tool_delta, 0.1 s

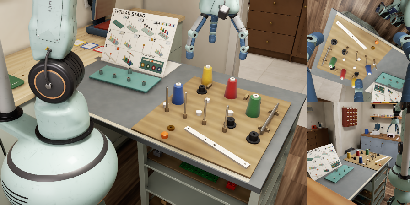R 148 291 719, 0 100 0, -82 0 57, 128, tips 0 -72 147, 62 36 147, -62 36 147. Base. Camera 707, -1 53 85, 100 2 0

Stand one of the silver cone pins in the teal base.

R488516512500500500485t500507499i491495499m509495499
